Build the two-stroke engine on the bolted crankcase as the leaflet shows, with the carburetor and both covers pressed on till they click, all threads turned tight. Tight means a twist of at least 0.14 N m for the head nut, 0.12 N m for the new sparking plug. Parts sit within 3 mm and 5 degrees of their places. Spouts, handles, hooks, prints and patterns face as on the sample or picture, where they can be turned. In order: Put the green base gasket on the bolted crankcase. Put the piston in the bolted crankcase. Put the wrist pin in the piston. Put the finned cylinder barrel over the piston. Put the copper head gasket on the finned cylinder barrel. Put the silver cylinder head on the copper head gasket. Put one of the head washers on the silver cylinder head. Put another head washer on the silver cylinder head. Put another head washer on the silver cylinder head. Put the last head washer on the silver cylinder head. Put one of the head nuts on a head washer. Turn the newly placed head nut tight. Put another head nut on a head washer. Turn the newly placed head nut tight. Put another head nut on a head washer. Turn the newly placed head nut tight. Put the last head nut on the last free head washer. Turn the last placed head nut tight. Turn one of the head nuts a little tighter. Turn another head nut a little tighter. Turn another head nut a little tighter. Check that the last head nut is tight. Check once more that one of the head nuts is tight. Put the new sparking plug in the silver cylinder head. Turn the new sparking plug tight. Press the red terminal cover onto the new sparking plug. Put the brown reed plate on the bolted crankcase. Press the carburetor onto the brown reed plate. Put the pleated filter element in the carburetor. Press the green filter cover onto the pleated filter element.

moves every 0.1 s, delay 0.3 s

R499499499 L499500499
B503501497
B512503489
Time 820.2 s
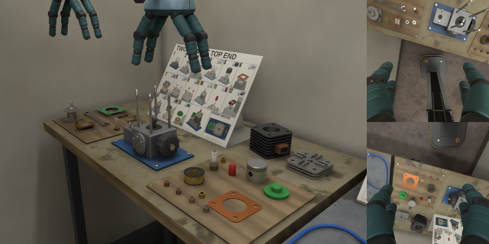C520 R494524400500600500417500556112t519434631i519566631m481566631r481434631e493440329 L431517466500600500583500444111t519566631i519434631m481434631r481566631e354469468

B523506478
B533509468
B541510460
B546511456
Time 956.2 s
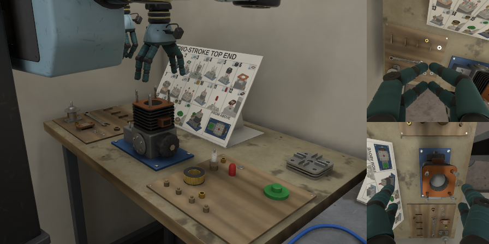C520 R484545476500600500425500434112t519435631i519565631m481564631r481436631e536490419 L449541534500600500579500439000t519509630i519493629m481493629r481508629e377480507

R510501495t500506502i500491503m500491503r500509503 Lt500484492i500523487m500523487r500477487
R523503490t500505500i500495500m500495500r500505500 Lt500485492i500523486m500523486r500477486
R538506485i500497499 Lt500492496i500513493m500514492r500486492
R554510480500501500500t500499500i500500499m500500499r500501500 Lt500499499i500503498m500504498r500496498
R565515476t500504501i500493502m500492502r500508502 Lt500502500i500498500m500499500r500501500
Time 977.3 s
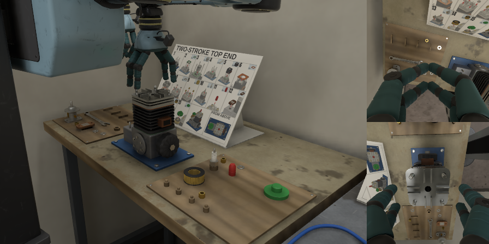C520 R479549471500600501423501436102t519441631i519559631m481559631r481441631e536492419 L449541534500600500579500439000t519507628i519496628m481495628r481506628e377480507

Lt500503501i500496501m500497501r500503501
Lt500503501i500496501
Rt500498500i500502500m500502500r500498500
Rt500495500i500504500m500504500r500495500 Lt500500501i500500501m500501500r500499500
Rt500494500i500506500m500506500r500494500 Lt500499500m500502500r500498500
Rt500495500r500495500 Lt500498500i500502500m500503500r500497500
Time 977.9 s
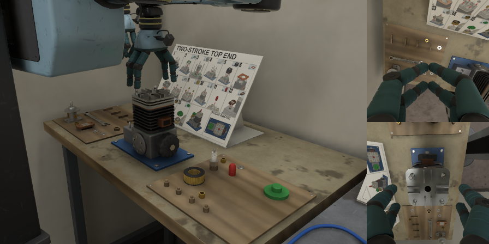C520 R479549471500600501423501436102t519441631i519559631m481559631r481441631e536492419 L449541534500600500579500439000t519509629i519493628m481493629r481508629e377480507

Lt500498500i500502500
Lt500498500i500502500
Li500502500
hold
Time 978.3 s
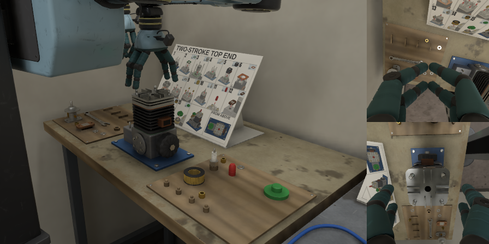C520 R479549471500600501423501436112t519434631i519565631m481565631r481434631e536492419 L449541534500600500579500439000t519509630i519493629m481493629r481507629e377480507

R502497498t500512500i500488500m500488500r500512500 Lt500492496i500513494m500513494r500487494
R505493497500501500500 Lt500484491i500523486m500523486r500477486
R513487494500504500500t500510500i500489500m500489500r500511500 Lt500484491i500523485m500524485r500476485
R525482489500508500500t500510499i500489499m500490499r500510499 Lt500491496i500513493m500514492r500486492
R539484484500512500500t500510500i500489499m500489500r500511500 Lt500499499i500503498m500504498r500496498
R552494480500517500500t500511496i500488494m500489495r500511496 Lt500502501i500498500m500499500r500501500
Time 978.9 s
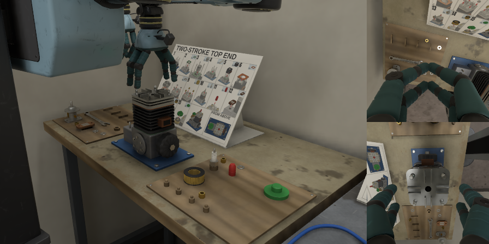C520 R479548471500600501423501436099t519443632i519558632m481558632r481442632e536491419 L449541534500600500579500439000t519506629i519496629m481495629r481506629e377480507

R560509477500522500500t500512488i500486487m500488488r500512489
R562524476499526500500t500516482i500484483m500483482r500516483
R560536476499529500500t500513484i500487485m500486484r500514484 Lt500497498i500505497m500506497r500494497
R557544478499530500500t500510489i500491489m500489488r500511487 Lt500488494i500517491m500517490r500483490
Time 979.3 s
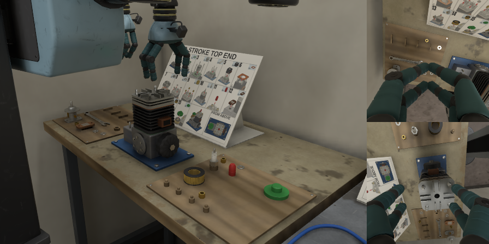C520 R491543467500600501416501446074t519455631i519545630m481545631r481454631e544489410 L449541534500600500579500439000t519508630i519495629m481494629r481507629e377480507

R552550480500531500500t500509494i500492493m500492493r500508492 Lt500482490i500526484m500526483r500474483
R549555481500530499500t500509497i500492496m500492496r500508495 Lt500489495i500517491m500517490r500483490
R546558481500529499500t500503499m500492498r500508498 Lt500496498i500507497m500507496r500493496
R543561482500528499500t500504499i500495499m500496499r500504499 Lt500502501i500497501m500498501r500502501
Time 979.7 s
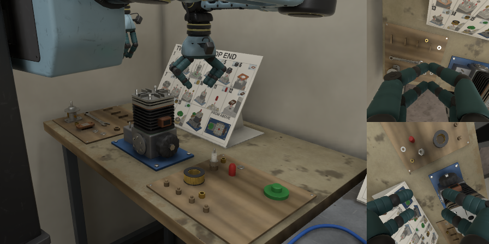C520 R512554460499600501403500476040t519473612i519528613m481528613r481471613e552494394 L449541534500600500579500439000t519507629i519495628m481495629r481506629e377480507

R539562484500525499500t500501499i500499499r500501499e499519484 Lt500502501m500498501r500502501
R535560486500520499500t500505498i500495497m500496497r500504497e497518490
R528552489501515500500t500501500i500498499m500498499r500503499e496516495 Lt500497499i500504498m500504498r500496498
R520540491501510500500t500503498i500494497m500493497r500507497 Lt500489494i500516491m500516490r500484490
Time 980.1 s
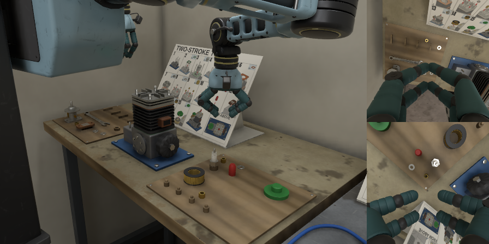C520 R528573454500600500401499512025t519480609i519521609m481520609r481480609e554501384 L449541534500600500579500439000t519508629i519495629m481494629r481507628e377480507

R511525494t500500501i500499501m500499501r500501501 Lt500483490i500525484m500525483r500475483
R505512497500502499500t500499501i500501502m500501502r500499502 Lt500487492i500520487m500520487r500480487
R501504499 Lt500494497i500511494m500510494r500490494
Rt500499501 Lt500501500i500501499m500501499r500499499
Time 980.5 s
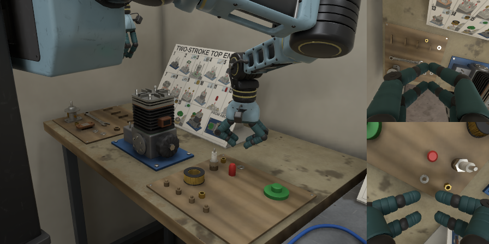C520 R539592450499600500405499532018t519483608i519517607m481517607r481483607e553507381 L449541534500600500579500439000t519507629i519495628m481494628r481506628e377480507

Lt500503501i500496501m500496501r500504501
Lt500503501
Lm500498501r500502501
Lt500493497i500510495m500511495r500490495
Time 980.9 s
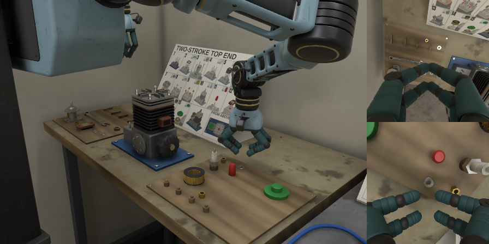C520 R540595449500600500406500533020t519482609i519518609m481517609r481482609e553508381 L449541534500600500579500439000t519507629i519496628m481494628r481506628e377480507

R499499500 Lt500485493i500521488m500522488r500478488
Lt500483491i500524485m500525484r500475485
Lt500490495i500515492m500516491r500484492
Lt500497499i500505498m500506497r500494498
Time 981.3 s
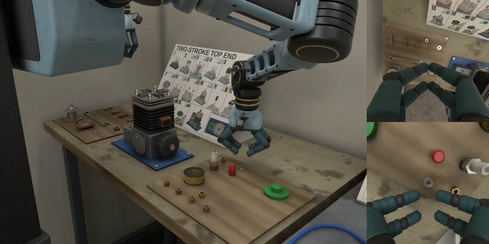C520 R540595449500600500406500533020t519482609i519518609m481517609r481482609e553508381 L449541534500600500579500439000t519507629i519495627m481494628r481506627e377480507

Lt500503502i500496502m500497502r500503502
Lt500503501
Li500497501m500498501r500502501
Lt500496498i500505498m500505497r500495497
Lt500488494i500517491m500517490r500483490
Lt500482490i500525484m500525483r500475483
Lt500487493i500519488m500519488r500481488
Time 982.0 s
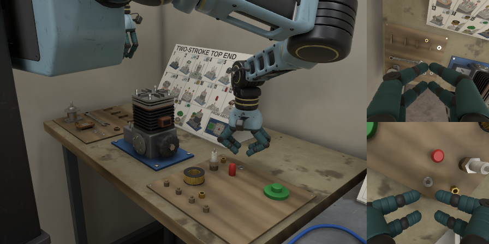C520 R540595450500600500406500533020t519482609i519518609m481517609r481482609e553508381 L449541534500600500579500439000t519510630i519493629m481492629r481508629e377480507

Lt500494498i500510495m500510495r500490495
Lt500501501i500499500m500500501r500500501
Lt500503502i500496502m500497502r500504502
R499500499 Lt500502501m500497501
R499502499 Li500499500m500499500r500501500
R499504498 Lt500491496i500513493m500513493r500487493
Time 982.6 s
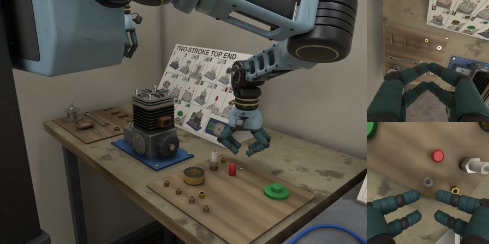C520 R540595450500600500406500533020t519482609i519518609m481517609r481482609e553508381 L449541534500600500579500439000t519508629i519495628m481494629r481507628e377480507

R499505498 Lt500483491i500523485m500524485r500476485
R499506497 Lt500483490i500524485m500524484r500476484
R499506498 Lt500491495i500514492m500515492r500485492
R499506498 Lt500498499i500504498m500505498r500495498
